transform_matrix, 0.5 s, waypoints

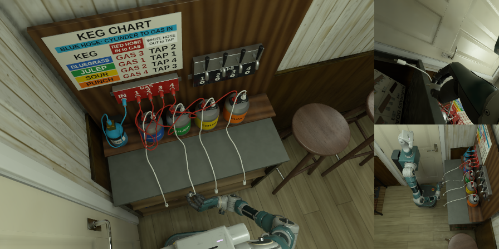R 346 3 742, 67 74 -7, -66 64 39, 9, tips 15 32 124, 23 57 125, 6 55 125, -10 41 58, -21 40 52. Base. Camera 129 40 2057, 42 -5 -91, -11 -99 0
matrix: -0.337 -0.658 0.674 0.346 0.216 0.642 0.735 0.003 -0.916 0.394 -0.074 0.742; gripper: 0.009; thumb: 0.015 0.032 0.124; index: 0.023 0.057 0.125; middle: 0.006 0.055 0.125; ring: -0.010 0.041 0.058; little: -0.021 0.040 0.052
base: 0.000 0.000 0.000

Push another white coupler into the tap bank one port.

matrix: -0.152 -0.733 0.663 0.346 0.150 0.646 0.749 -0.013 -0.977 0.213 0.012 0.854; gripper: 0.000; thumb: 0.016 0.049 0.119; index: 0.022 0.048 0.122; middle: 0.005 0.047 0.121; ring: -0.011 0.042 0.056; little: -0.021 0.041 0.051
